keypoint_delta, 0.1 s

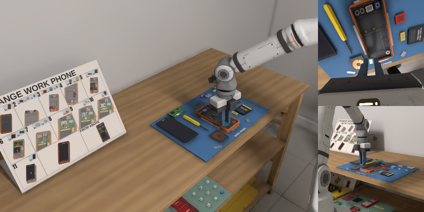R 252 723 925, 10 100 -2, 86 -7 51, 18. Camera 775, 0 58 82, 100 0 0

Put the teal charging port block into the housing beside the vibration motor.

R522506518517499503501498508
